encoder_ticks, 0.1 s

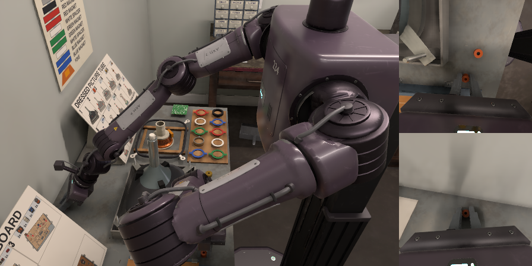R joints 65 4 -124 32 -15 -7 -60, 718 -92 20, 63 13 -77, 21 -98 0, 17. L joints 72 19 -128 108 -52 -29 81, 263 76 15, 0 0 -100, -100 6 0, 17. Torso joints 796. Base. Camera 301 567 834, -3 -79 -61, -100 2 2
2789,2094,638,2413,1882,1964,1369,17,2865,2265,595,3273,1456,1718,2973,17,796,0,0,2048

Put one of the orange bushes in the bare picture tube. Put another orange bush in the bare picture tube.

2802,2105,640,2437,1876,1956,1371,11,2872,2269,599,3284,1447,1719,2979,11,796,0,0,2048
